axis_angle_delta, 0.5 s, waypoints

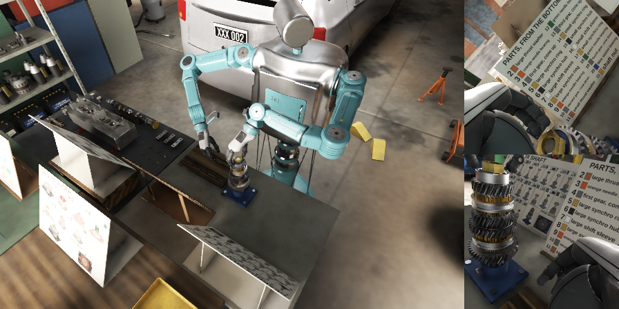R 402 -200 132, -17 47 -86, 94 34 0, 28, tips 15 17 125, 15 76 126, 6 43 74. L 454 -38 255, 0 0 -100, -96 28 0, 46, tips 15 -16 125, 24 -77 125, 6 -77 125. Base. Camera 1075 396 1105, -54 -40 -74, -56 83 -4

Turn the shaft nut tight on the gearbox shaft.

right position: 0.0 0.0 -0.1; gripper: 2.7; thumb: 0.0 0.0 0.0; index: 0.0 0.0 0.0; middle: 0.0 0.0 0.0
left position: 0.0 -0.1 0.0; rotation: 0.01 0.01 -1.00 7.8; gripper: 4.1; thumb: 0.0 -0.5 -0.1; index: 0.0 0.2 0.0; middle: 0.0 0.2 -0.1
base: 0.0 0.0 0.0
